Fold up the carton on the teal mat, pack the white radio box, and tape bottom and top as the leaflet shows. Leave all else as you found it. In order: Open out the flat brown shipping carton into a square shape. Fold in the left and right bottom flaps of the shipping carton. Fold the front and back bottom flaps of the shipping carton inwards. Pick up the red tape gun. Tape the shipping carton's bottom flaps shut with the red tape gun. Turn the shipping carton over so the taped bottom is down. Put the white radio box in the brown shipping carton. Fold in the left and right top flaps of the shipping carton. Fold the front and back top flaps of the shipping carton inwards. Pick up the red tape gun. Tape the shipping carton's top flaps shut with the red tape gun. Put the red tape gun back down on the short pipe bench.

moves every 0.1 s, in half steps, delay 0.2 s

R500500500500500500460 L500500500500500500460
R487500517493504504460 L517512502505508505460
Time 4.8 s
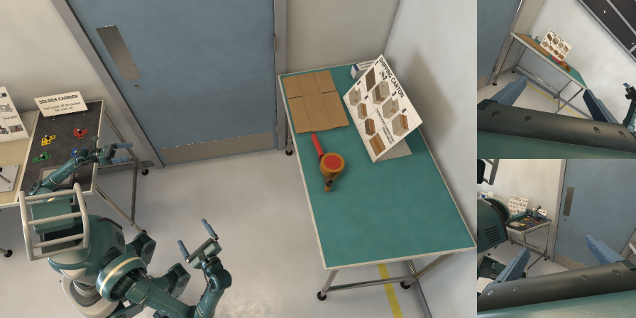C558 R417803356446507584578466553110e413861287 L332826463599507512514460410110e214853432

R466502542481510508460 L540530504513522512460
R450502560476512511461 L555542508518530518460e528446572
R448504563474514514500 L556546510518530518460
R451506558476514511500 L552544511518526518463e553494556
R453506557475512509500 L549544510516526517500e575538543
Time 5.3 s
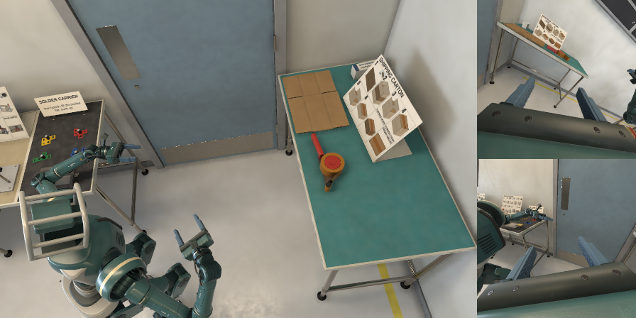C558 R409804367452517586584480551073e414856283 L342834464598517495500471404072e219845444

R455508555477512509500 L549542508516528517500e586552536
R459514554477512507500 L549540508516528517500e585540535
R462520549478510503500e521418485 L546538506516524517500
R466522548478510503500e525432511 L544538507516524517500
R511492485508498500500e493526504 L498504502500500502500
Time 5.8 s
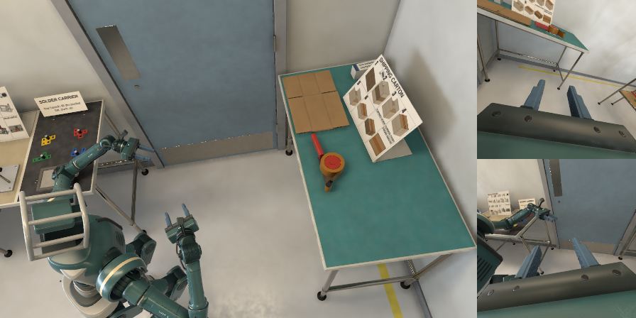C558 R397807381459533585590496544061e420838278 L353843466593531479483482403044e236853452

Re481550496
R523490473510496500500
L500500502
hold
R500496500 L500498500
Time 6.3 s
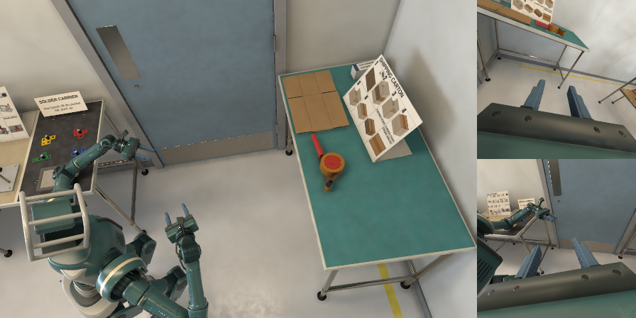C558 R398806379458530586589495545061e419841278 L353843467592532479483482403044e237853453

R500486500e500488502 L500486500e500486498
R500470500e498474502 L500470500e500470498
R500456500e500458500 L500456500e500456500
R500448500e502446500 L500448500e500452502
R500446500e504446499 L500446500e501450504
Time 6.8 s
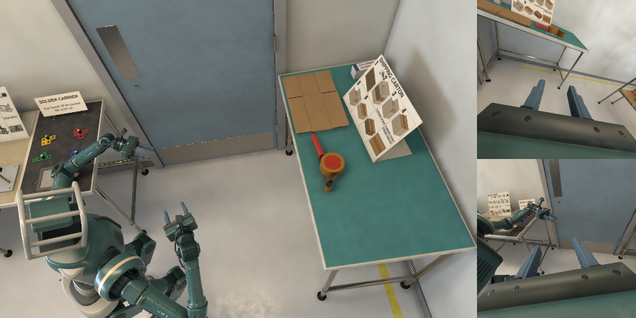C558 R398800379458530586589495545061e419836278 L353837467592532479484482403044e237848453

R500452500e502454500 L500454500e500456502
R500458500e500458500 L500458500e500460500
R500460500e500460498 L500458500e500460500
R500462500e498462498 L500460500e500460498
R500462500e498462500 L500462500e498458498
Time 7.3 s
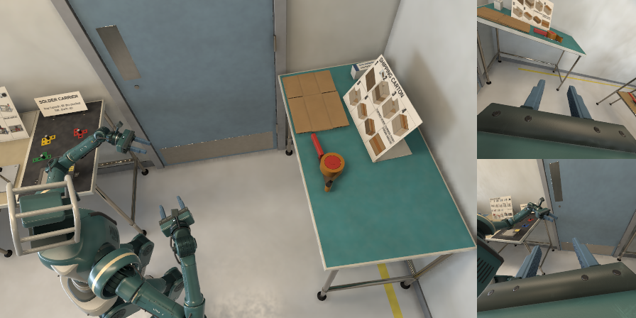C558 R398788379458530586589495545061e420823278 L353825467592532479484482403044e237836453

R500466500e496468501 L500468500e497460497
R500480500e496480501 L500480500e497474497
Le500490498
hold
L500500500
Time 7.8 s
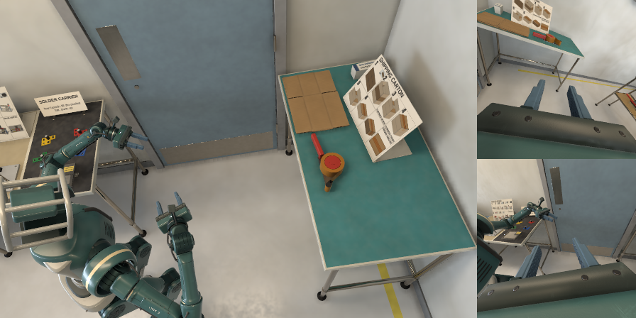C558 R398781379458530586589495545061e419816278 L353818467592532479484482403044e237828452

hold
hold
R483502518492500502500 L522516497506508507500
R466506534484500503500e522440505 L542532495511516514500
R460508540480502504500e529450530 L552538495514518517500
R460508540480502504500e534474560 L552540495516518519500
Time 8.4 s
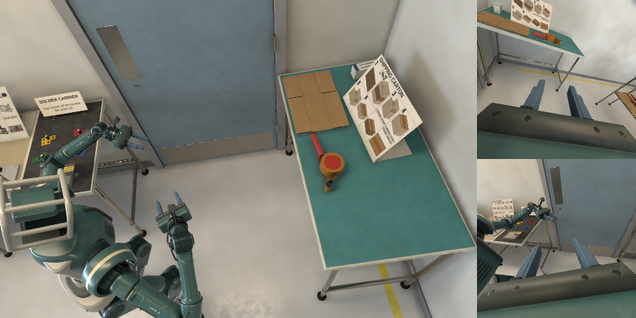C558 R396781382458533584589497545061e421810278 L356820466590535476480485403044e243829455

R451508548477502505500e541490595 L558548495519522522500
R441510558473502508500 L569558497522526526500
R433514566469502507500 L579566497522530528500
R426518572465502508500 L586574500525536529500
R426522574466506505500 L583578504524540527500
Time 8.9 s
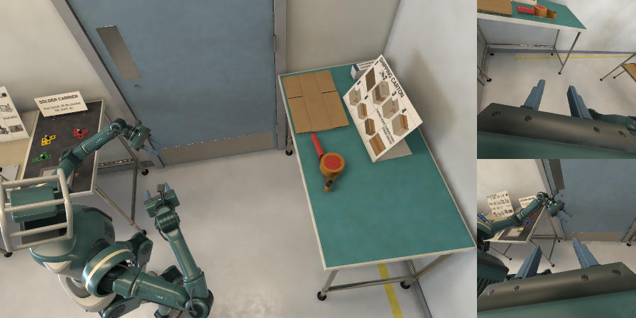C558 R381785396457551574589513543061e431805304 L374835465573559465460496409044e267829461

R441528566472510502500 L567574516518540518500
R455534555477514499500 L546568525511538512500
R468546552484516491500 L532554524506530507500
R482572557497516476500 L517530513503516503500
R489594562506514462500 L505510505502504500500
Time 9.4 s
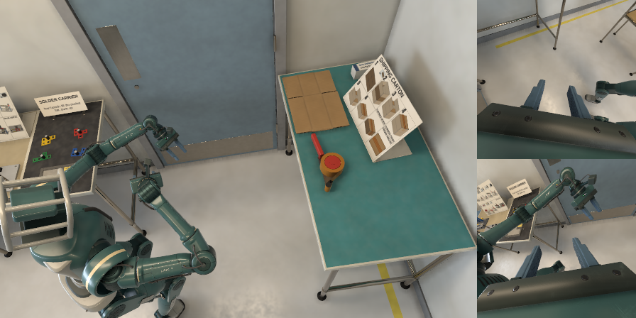C558 R367792412462567564592523531061e431797333 L389852468549575455433500426044e298821459

R485598563509508455500
R480596568510504453500
R479594570508502453500
R475592571508502453500
R475590571508500453500
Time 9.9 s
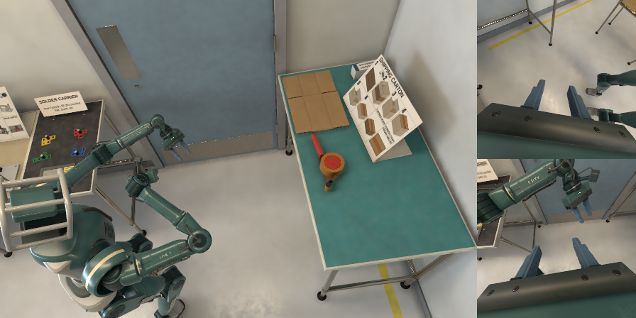C558 R363816428493572570596487524061e424800351 L391854470547575454430500429044e300821458

R473590572506500454500
R473590572506500454500
R472590570506500454500
R472590570506500454500e416502574
R476574558506500460500e418478567
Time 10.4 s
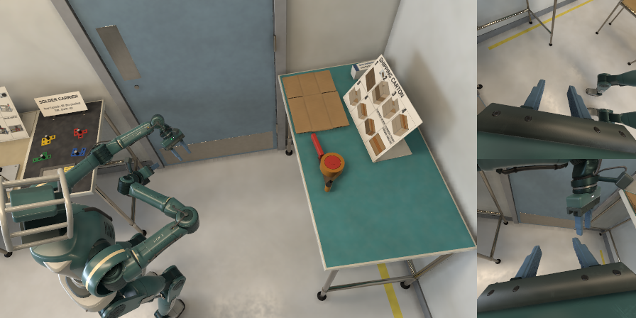C558 R356839447522564574582447521061e407805372 L391854470547575454430500429044e300821458

R487540534503498477500e453480537
R496512509e484490512
R500502500500500500500e500498500
hold
hold
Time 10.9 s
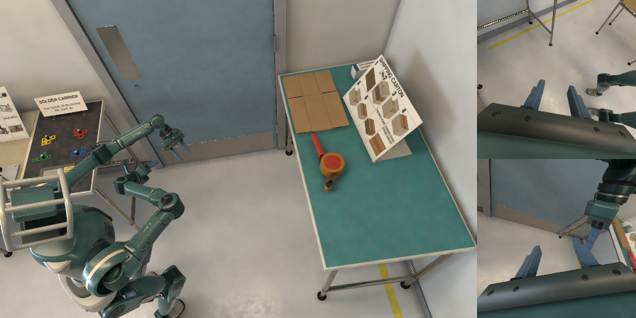C558 R352851457536554576567429519061e396802381 L391854470547575454430500429044e300821458

hold
hold
B502500500
B507499500
B514498499
B521497498
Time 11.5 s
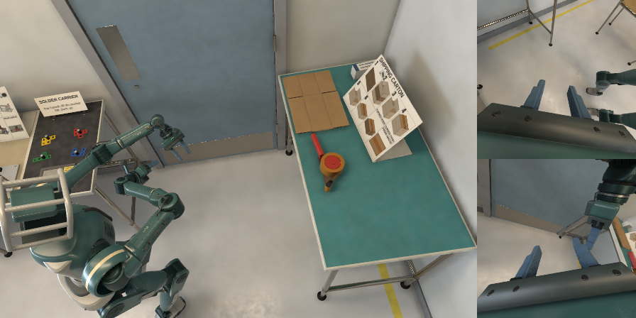C558 R352851457536554576568429519061e397802381 L391854470547575454430500429044e300821459

B526496497
B532495497
B538494496
B543493496
B548492495
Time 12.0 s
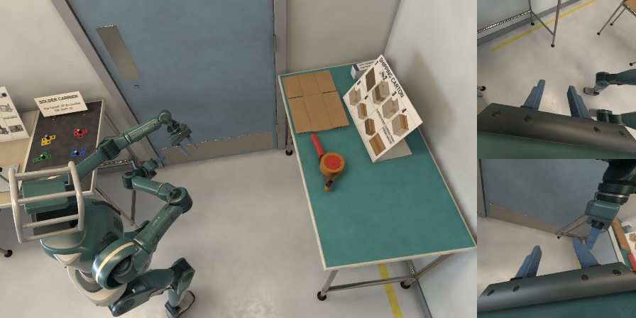C558 R363851465536554576568429519061e409802390 L402854478547575453429500429044e313821469

B553492495
B557491494
R500500500 B561490494
B564490494
B567490494
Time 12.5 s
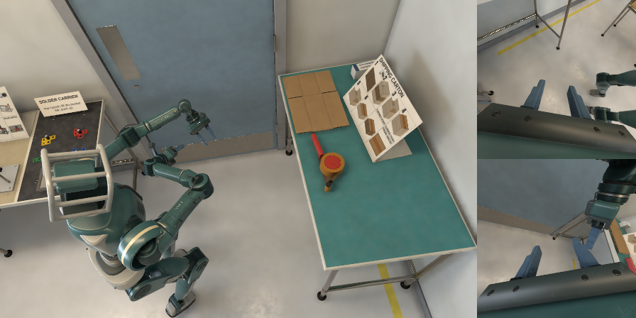C558 R388851482538555575568429517061e433802406 L427854493546575452428500431044e339821486

B569489493
B571488493
B573488493
B575488493
B575488492
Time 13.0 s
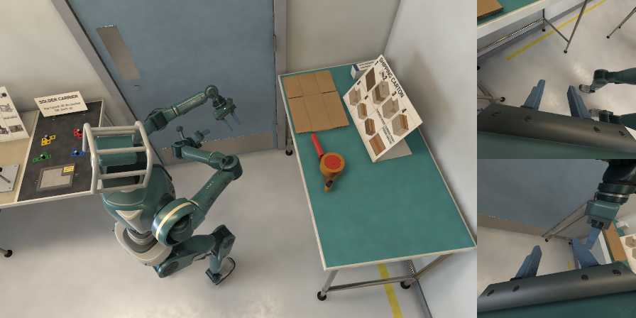C558 R423851505540555574569429516061e464802426 L463854515545575451426500433044e371821509

B574488492
B573489493
B572489493
B570489493
B568489493
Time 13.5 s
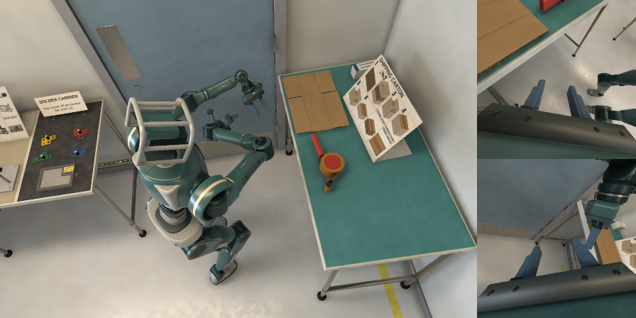C558 R455851524542555573569429514061e497802447 L495854534543575450424500435044e407821532

B565490494
B562490494
B558491495
B554491495
B549492495
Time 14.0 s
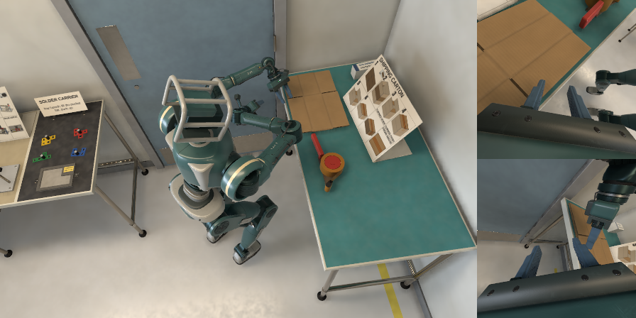C558 R490851544543555572569429512061e526802464 L530854553542575449423500437044e438821551

B544493495
B539494496
B533495497
B527496498
B522497498
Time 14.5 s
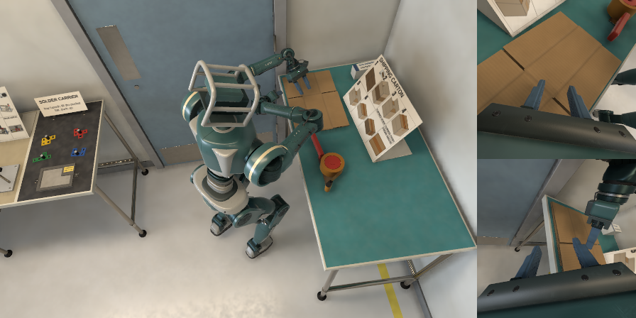C558 R510852555544555571569429511061e546802474 L550855563541575448422500438044e459821563

B516498498
B509498499
hold
hold
hold
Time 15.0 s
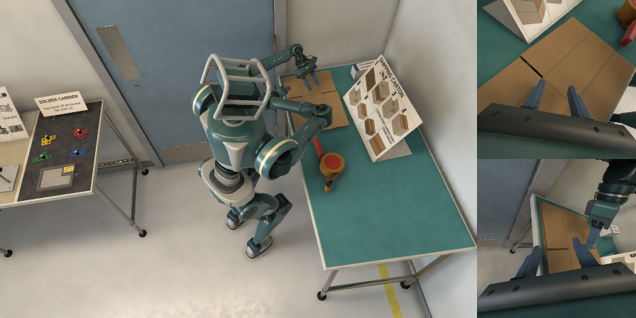C558 R518852559545555571570429511061e552802478 L558854567541575448421500438044e466821567

hold
hold
hold
R517522492500502500500e507486496 L510522488500504500500
R533544484500504500500e512492491 L519546475500508500500
R539550483500504500500e512504489 L519552475
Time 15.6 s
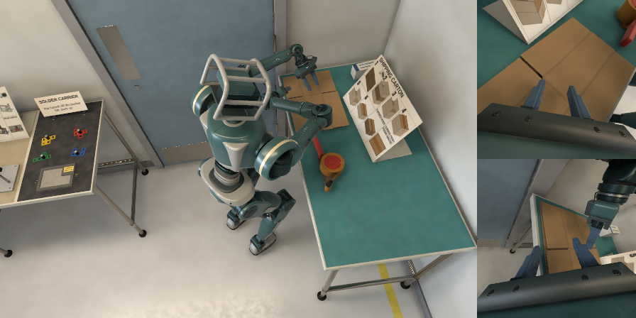C558 R518852559545555571570429511061e553801478 L558855567541575448421500438044e467821566

R528546486e508504492 L513542485500504500500
R517536492500502500500e500500500 L505534493
R512528497e497500503 L502528498
R506516501e497500503 L500520498
Re497502503
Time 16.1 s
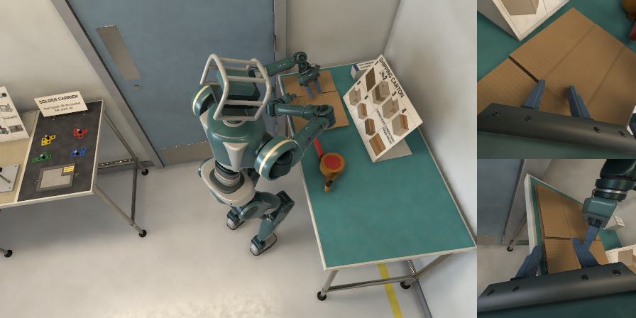C558 R525863555547554570570429508060e554801476 L561865562539575446419501442044e471823562

hold
hold
R509508504 L500524498
R513502505498502498500 L500528498
R522502507
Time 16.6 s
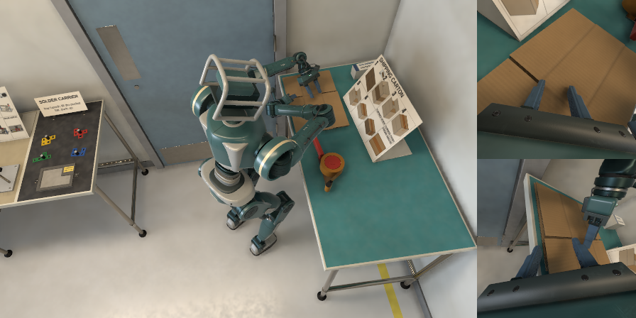C558 R525863555546554570570429508060e554800476 L561865562539574446419501442044e471823562

R530504508
R522504505
hold
hold
R511492504
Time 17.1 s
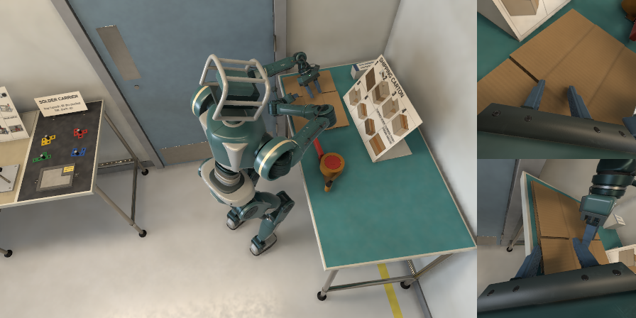C558 R527863556546555570571430509062e555800475 L561865562539574446419501442044e471823562

R511478504
R515466503
R521466504
R534466507
R547466508
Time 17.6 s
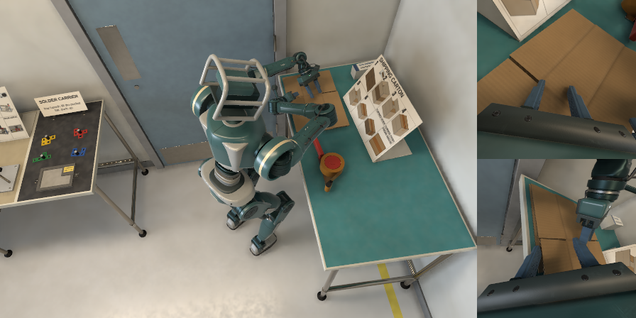C558 R528858556546555569570430509062e557796474 L562865562540574445419501442044e471823562

R557468510
R557470510 L496528499
R551470507
R538476506
R512502497e500494500
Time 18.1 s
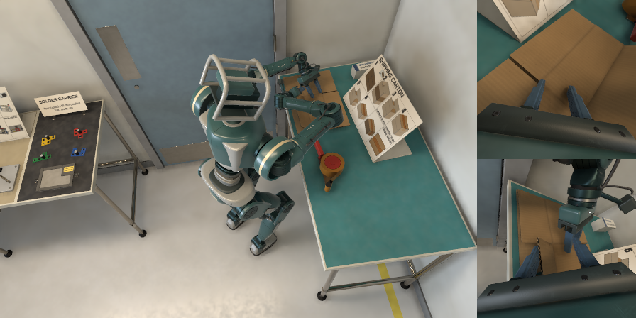C558 R538850557546555569570430509062e562791469 L562865562540574446419501442044e472823562

R487530488500502500500
R474548483
R473548481
R481530488500500500500
R493512497
